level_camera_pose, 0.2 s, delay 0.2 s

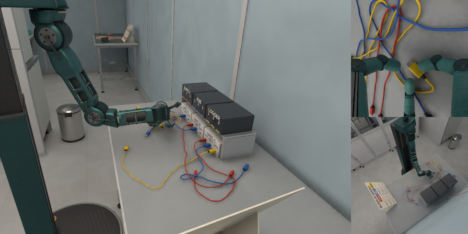R -52 573 1143, 2 80 60, -3 60 -80, 34, tips 0 -25 136, 22 13 136, -22 13 136. Base. Camera 596, 1 42 91, 100 -3 0
R487643536502580560497560420034t500500500i500500500m500500500 B500500500

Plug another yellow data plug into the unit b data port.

R487647536503580560497560420034
